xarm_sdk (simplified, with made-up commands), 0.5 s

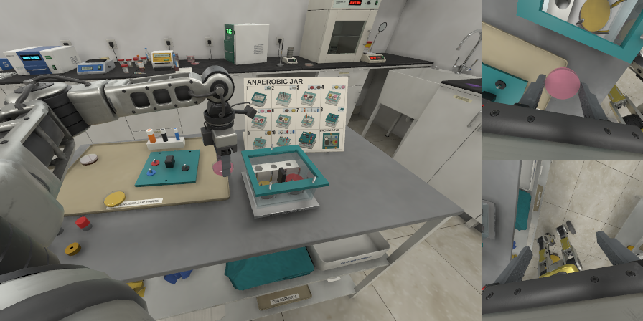R 330 -249 360, 0 0 -100, -29 -96 0, 110. L 421 278 137, 0 0 -100, -66 -75 0, 57. Base. Camera 114 43 453, 68 39 -62, 50 -86 0
right.set_servo_cartesian([330.3, -249.1, 359.8, -180.0, -0.1, -17.0])
right.set_gripper_position(850)
left.set_servo_cartesian([421.0, 277.7, 137.4, 179.9, 0.2, -41.0])
left.set_gripper_position(437)
base.move(0.0, 0.0, 0.0)

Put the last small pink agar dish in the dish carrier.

right.set_servo_cartesian([330.4, -249.2, 359.9, -180.0, -0.1, -17.0])
left.set_servo_cartesian([482.8, 177.3, 128.5, 179.8, 0.0, -48.3])
left.set_gripper_position(417)
